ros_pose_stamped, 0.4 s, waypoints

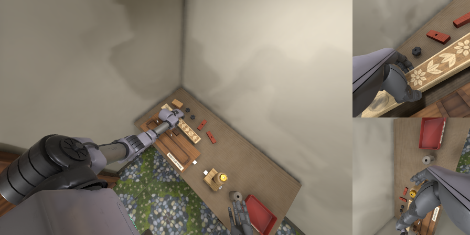R 356 -171 1130, 60 80 -8, 33 -34 -88, 96, tips 15 -12 123, 26 105 124, 5 106 125, -16 106 122, -40 102 103. L 508 384 836, -1 1 -100, -100 -4 0, 52, tips 15 -12 124, 23 -79 125, 5 -79 125, -12 -42 56, -28 -39 52. Base. Head 50 63. Camera 200 48 1780, 29 35 -89, 77 -64 0
right_pose: {position: {x: 0.3558, y: -0.1710, z: 1.1300}, orientation: {x: -0.734, y: 0.059, z: -0.363, w: 0.571}}
right_gripper: {position: 0.0960}
right_thumb: {thumb_x: 0.0150, thumb_y: -0.0121, thumb_z: 0.1231}
right_index: {index_x: 0.0259, index_y: 0.1054, index_z: 0.1244}
right_middle: {middle_x: 0.0050, middle_y: 0.1063, middle_z: 0.1253}
right_ring: {ring_x: -0.0161, ring_y: 0.1062, ring_z: 0.1217}
right_little: {little_x: -0.0397, little_y: 0.1020, little_z: 0.1032}
left_pose: {position: {x: 0.5078, y: 0.3843, z: 0.8357}, orientation: {x: -0.720, y: 0.694, z: 0.004, w: 0.001}}
left_gripper: {position: 0.0518}
left_thumb: {thumb_x: 0.0146, thumb_y: -0.0121, thumb_z: 0.1243}
left_index: {index_x: 0.0234, index_y: -0.0788, index_z: 0.1254}
left_middle: {middle_x: 0.0050, middle_y: -0.0789, middle_z: 0.1251}
left_ring: {ring_x: -0.0117, ring_y: -0.0419, ring_z: 0.0562}
left_little: {little_x: -0.0275, little_y: -0.0392, little_z: 0.0518}
base: {forward: 0.0000, left: 0.0000, turn_left: 0.000}
head: {pan: 0.872, tilt: 1.100}

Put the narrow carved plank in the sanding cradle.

right_pose: {position: {x: 0.3561, y: -0.1708, z: 1.1300}, orientation: {x: -0.734, y: 0.059, z: -0.363, w: 0.571}}
right_thumb: {thumb_x: 0.0150, thumb_y: -0.0120, thumb_z: 0.1231}
left_pose: {position: {x: 0.4939, y: 0.3841, z: 0.8979}, orientation: {x: -0.689, y: 0.725, z: 0.006, w: -0.007}}
left_gripper: {position: 0.0369}
left_thumb: {thumb_x: 0.0180, thumb_y: -0.0487, thumb_z: 0.1147}
left_index: {index_x: 0.0214, index_y: -0.0594, index_z: 0.1215}
left_middle: {middle_x: 0.0050, middle_y: -0.0594, middle_z: 0.1194}
left_ring: {ring_x: -0.0115, ring_y: -0.0412, ring_z: 0.0565}
left_little: {little_x: -0.0273, little_y: -0.0394, little_z: 0.0514}
base: {forward: 0.0000, left: 0.0001, turn_left: 0.000}
